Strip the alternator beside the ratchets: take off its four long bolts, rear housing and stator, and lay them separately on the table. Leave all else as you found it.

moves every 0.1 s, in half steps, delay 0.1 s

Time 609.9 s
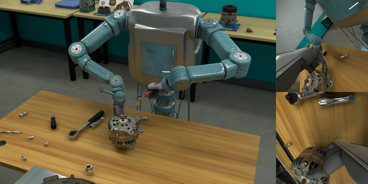C529 R479712567520501402499600500081t527499625i520595627m502595626e421660654 L517690572481598501577516438000t555400578i524457555m505459554e610643574

hold
Rt503555490
Rm500482498
Rt501542496i500478502m500486499
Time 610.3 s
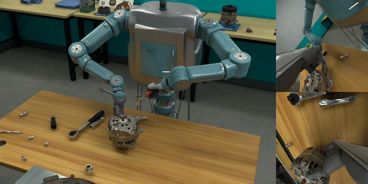C529 R479712567520501402497600501081t529500625i520596627m502594626e422660653 L517690572481598501577516438000t555400578i524457555m505459554e610643574

Rt501514501i500493501m500495500
Rt500499500i500500501m500501500
Ri500501500m500501500
Rt501499500i500501500m500502500
Rt501499500i500501500m500502500
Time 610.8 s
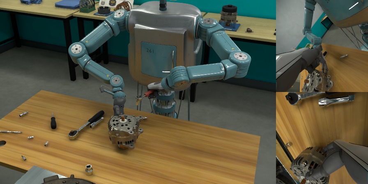C529 R480712567520501402498600501086t528496625i520599626m502596626e421660654 L517690572481598501577516438000t555400578i524457555m505459554e610643574

Rt499496500i500502500m500507500
Rt492493499i500504499m501509500
Rt490494499i501505499
Rt491496499i501506498m502504499
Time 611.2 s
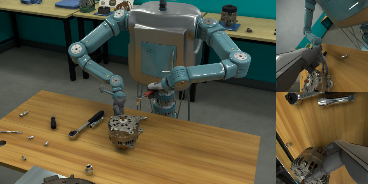C529 R479712567520501402499600501096t524490624i520602625m502604626e421660654 L517690572481598501577515438000t555400578i524457555m505459554e610643574

Rt494498499
Ri500502500
Rt498500500
hold
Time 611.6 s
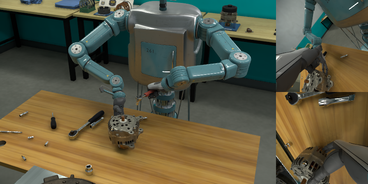C529 R479712567520501402499600500096t516488623i521606624m504606625e421660654 L517690572481598501577515438000t555400578i524457555m505459554e610643574

hold
R500502504499500497500
R500502509500498496500
R497502521500498496500
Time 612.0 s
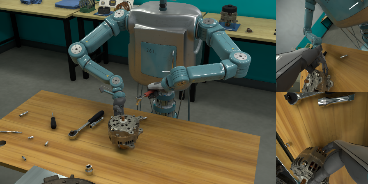C529 R480713568521500402500600500096t515488623i521606624m504607625e421660654 L517690572481598501577516438000t555400578i524457555m505459554e610643574

R492502533499498497500
R486502551501496498500
R481500562501494498500
R483500562498494499500
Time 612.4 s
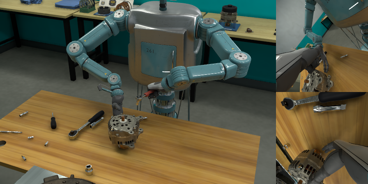C529 R477713576523500403502600501096t515488623i521606624m504607625e418660660 L517690572481598502577516438000t555400578i524457555m505459554e610643574

R485500557498496499500
R487502543500496500500
R492500527
R497500512
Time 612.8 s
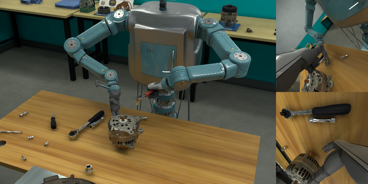C529 R474713586526500403502600500096t515488623i521606624m504607625e413659671 L517690572481598502577516438000t555400578i524457555m505459554e610643574

hold
R500500500
hold
R499498502
R496488509
R494476519
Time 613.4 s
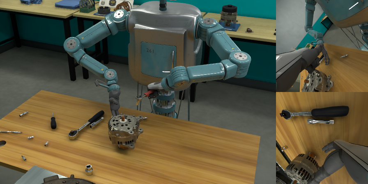C529 R474713587526500404502600500096t515488623i521606624m504607625e412659672 L517690572481598501577515438000t555400578i524457555m505459554e610643574

R491460531
R489448539
R490452537
R492466527
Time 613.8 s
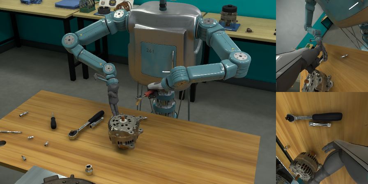C529 R472705593526500403502600500096t515488623i521606624m504607625e409653678 L517690572481598501577516438000t555400578i524457555m505459554e610643574

R494482513
hold
hold
hold
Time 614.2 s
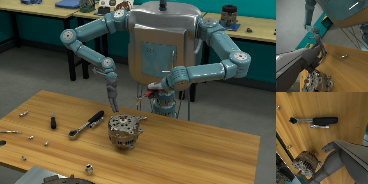C529 R471700597526500404502600500096t515488623i521606624m504607625e407650682 L517690572481598501577516438000t555400578i524457555m505459554e610643574

hold
R500502500502502496500
R498506499506506492500
R494508499509510489500
R489510500512516483500e501506503
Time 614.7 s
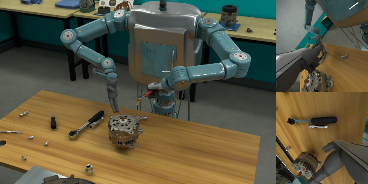C529 R471701597524501403506600503096t515488623i521606624m504607625e407650682 L517690572481598501577515438000t555400578i524457555m505459554e610643574

R489514500516520479500e502510505
R488518501522524475500e504512506
R489518504525528469500e504512506
R490520508527532464500e503512508
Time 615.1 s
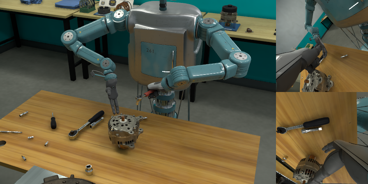C529 R468705597509512401523596514096t515488623i521606624m504607625e408652682 L517690572481598501577515438000t555400578i524457555m505459554e610643574

R491522511531534459500e503512508
R493520515535538456500e504514511
R500518520538540454500e506516511
R507514523541542448500e506516511
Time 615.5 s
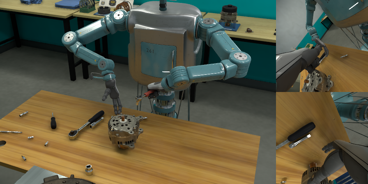C529 R466710600491535407556579525096t515488623i521606624m504607625e408655684 L517690572481598501577515438000t555400578i524457555m505459554e610643574

R514510528542542445500e505514513
R519502531544542441500e506516516
R525492531548544438500e507518519
R529488533550548433500e508516521
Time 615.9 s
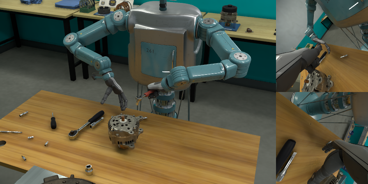C529 R468712607486568428589541521096t515488623i521606624m504607625e410658687 L517690572481598502577516438000t555400578i524457555m505459554e610643574

R531488534555556426500e507516527
R528484530558562419500e509516535
R523474521560564415500e510514537
R514462513560564415500e509512539
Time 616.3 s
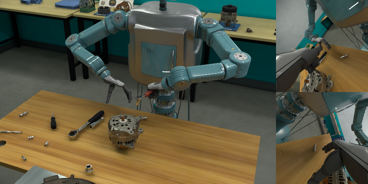C529 R475710615509593464598485485096t515488623i521606624m504607625e411662693 L517690572481598502577516438000t555400578i524457555m505459554e610643574

R504452502559562417500e510510537
R491446491558560419500e510508537
R478440486556558420500e510506537
R465440480550554422500
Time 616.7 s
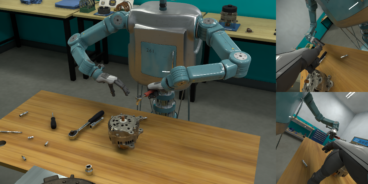C529 R477699615554583490558454433096t515488623i521606624m504607625e413664701 L517690572481598501577516438000t555400578i524457555m505459554e610643574

R453442477545550424500
R445446475541546428500
R438452477537542433500
R435456479532536438500
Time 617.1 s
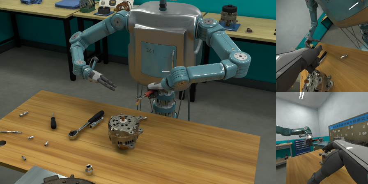C529 R468686610587548486505464407096t515488623i521606624m504607625e414663708 L517690572481598501577516438000t555400578i524457555m505459554e610643574

R435462484528532442500
R437470485522528451500
R444476488517524457500
R453480492514520465500
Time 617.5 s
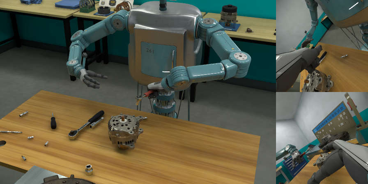C529 R454677606595515472474487404096t515488623i521606624m504607625e415663713 L517690572481598501577516438000t555400578i524457555m505459554e610643574

R462486496510516474500
R473490497506510481500
R486496498
R494498499502502496500
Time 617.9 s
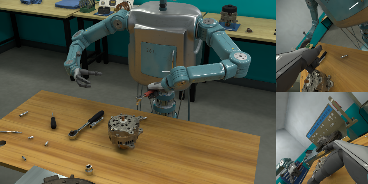C529 R447673605593501463463500407096t515488623i521606624m504607625e416663715 L517690572481598501577516438000t555400578i524457555m505459554e610643574

hold
R502500501
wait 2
Rt500501500i500498501m500499500 L500498500
Rt500506501i500489501m500493500 L500488500
